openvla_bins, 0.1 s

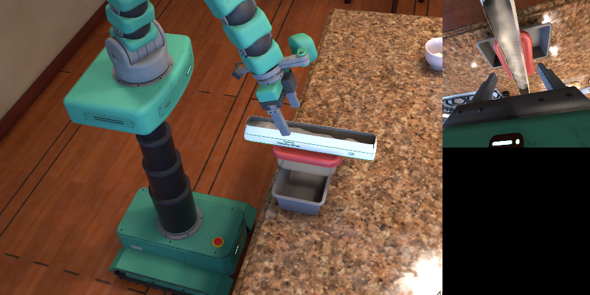R 159 -72 1146, 42 69 58, 32 -72 62, 85. Camera 1021, -11 -68 -73

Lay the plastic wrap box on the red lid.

120 119 120 128 128 128 198
